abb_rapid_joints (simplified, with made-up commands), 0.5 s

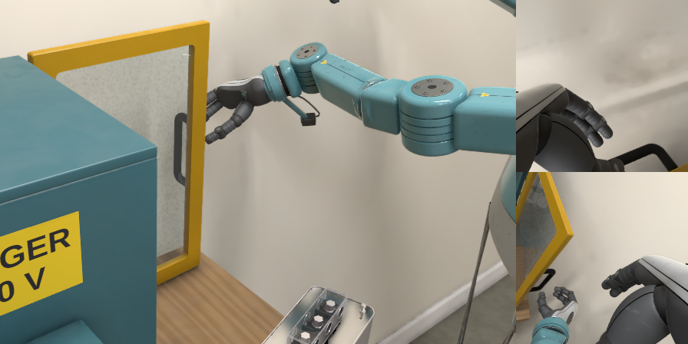R joints 113 14 -73 75 -109 98 -123, 536 -53 1394, 0 0 -100, 100 0 0, 96, tips 15 -12 123, 21 106 124, 4 106 125. L joints 80 -13 -85 43 13 -67 14, 673 -6 1145, 50 66 -55, -80 60 0, 26, tips 15 -26 124, 21 -67 125, 4 -68 125. Torso joints 450. Camera 469 1042 1645, 9 -88 -47, -99 -14 8
T_ROB_R: MoveAbsJ [112.9,14.2,-73.1,75.3,-108.7,97.8,-122.5], v10, fine, tool0;
T_ROB_R: g_MoveTo 96.0;
T_ROB_R: Set_thumb [15.0,-12.0,123.1];
T_ROB_R: Set_index [21.2,105.6,124.3];
T_ROB_R: Set_middle [4.0,106.3,125.3];
T_ROB_L: MoveAbsJ [79.9,-12.6,-85.0,42.9,13.1,-67.0,14.3], v10, fine, tool0;
T_ROB_L: g_MoveTo 26.4;
T_ROB_L: Set_thumb [14.6,-26.1,124.0];
T_ROB_L: Set_index [21.1,-67.4,125.4];
T_ROB_L: Set_middle [4.2,-67.7,125.1];
Set_torso [449.8];

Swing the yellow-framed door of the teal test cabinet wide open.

T_ROB_R: MoveAbsJ [112.9,14.2,-73.1,75.4,-108.7,97.8,-122.5], v10, fine, tool0;
T_ROB_L: MoveAbsJ [79.6,-11.0,-85.0,48.7,12.7,-71.2,15.3], v50, fine, tool0;
T_ROB_L: g_MoveTo 47.0;
T_ROB_L: Set_thumb [14.7,-14.1,123.9];
T_ROB_L: Set_index [21.2,-79.6,125.4];
T_ROB_L: Set_middle [4.2,-79.9,125.1];
